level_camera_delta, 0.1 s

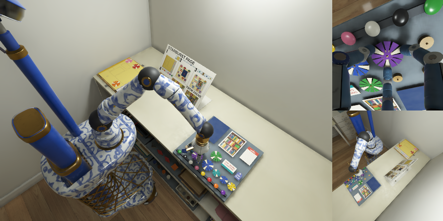R 171 939 428, 0 100 0, 13 0 99, 49, tips 0 -33 147, 28 16 147, -28 16 147. Base. Camera 983, 0 79 62, 100 0 0

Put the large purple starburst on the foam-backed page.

R500501500500500500481t500508498i492495497m505497498
